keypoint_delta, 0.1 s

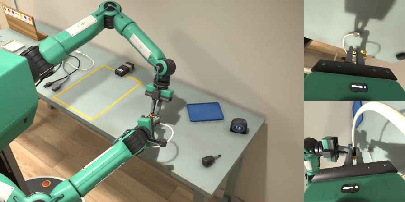R 6 923 954, 40 33 85, 5 92 -38, 11. L -1 939 1026, -22 91 -36, 89 4 -44, 11. Camera 1836, -1 65 76, 100 1 0

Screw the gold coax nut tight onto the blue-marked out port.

R500500500508509492490488509 L500500500491500504510500494
